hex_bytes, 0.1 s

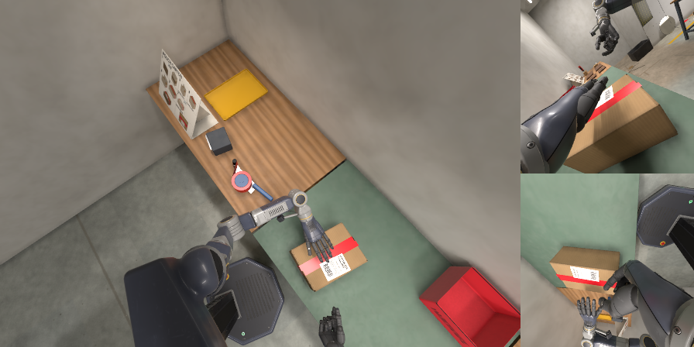R 240 1033 -185, 13 8 99, -13 99 -6, 7, tips 15 32 124, 15 63 126, 7 44 74, -10 40 66, -21 39 60. L 183 1131 70, 17 93 -33, -42 37 83, 30, tips 56 -104 75, 27 -143 97, 5 -154 101, -18 -145 98, -40 -123 85. Base. Camera 1266, -4 94 33, 100 4 0

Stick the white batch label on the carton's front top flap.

8008037F9800800800EDD8008008008008008008008008008008008008008008007F9806805800800800AF3800800800800800800800800800800800800800800800800800800
